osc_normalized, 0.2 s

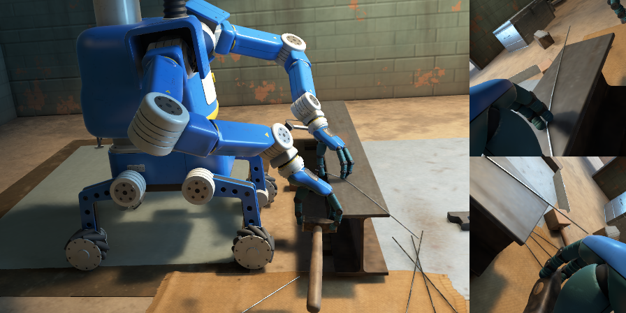R 417 -343 210, -7 -10 -99, 99 -13 -5, 58, tips 15 11 125, 25 79 125, 0 89 126. L 483 -41 212, -1 -19 -98, -79 61 -11, 59, tips 15 -10 125, 21 -85 126, 4 -83 125. Base. Camera 379 -1467 784, -12 94 -33, 99 10 -8

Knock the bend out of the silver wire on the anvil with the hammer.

[0.000, 0.000, 0.000, 0.000, 0.000, 0.000, 0.10, 0.000, 0.000, 0.000, 0.000, 0.000, 0.000, 0.000, 0.000, 0.000, 0.001, 0.003, 0.001, -0.001, -0.004, -0.035, -0.28, 0.000, 0.000, 0.000, 0.000, 0.000, 0.000, 0.000, -0.007, 0.001, 0.000, 0.000, 0.000]
